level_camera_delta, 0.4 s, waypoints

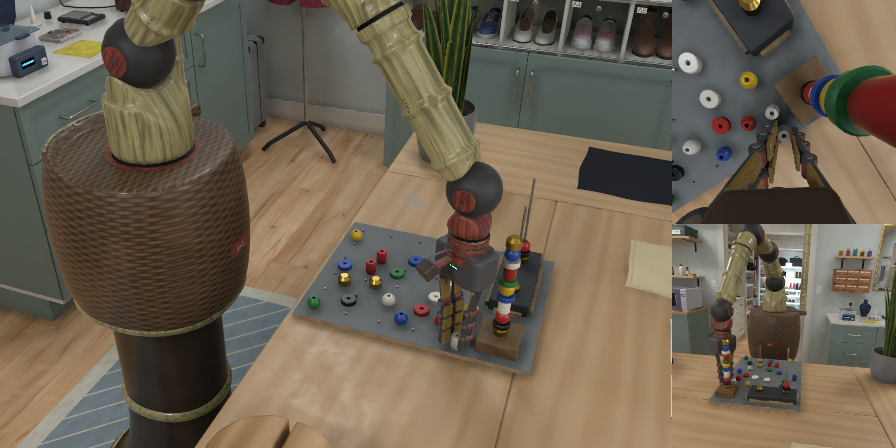R 200 792 915, 0 100 1, 59 1 -81, 19. Base. Camera 833, 0 53 85, 100 0 0

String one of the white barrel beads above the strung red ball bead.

R500494500500500500490
